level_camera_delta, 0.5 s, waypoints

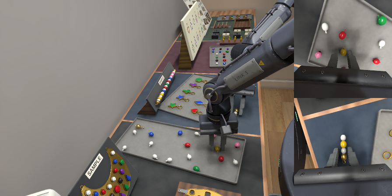R 272 582 753, -13 96 -25, -88 0 47, 25. L 153 581 572, 0 100 0, -99 0 10, 23. Base. Camera 1440, -7 53 84, 99 14 0

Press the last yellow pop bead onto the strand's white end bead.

R488501485469500517500 L500501500500500500477 B500500500
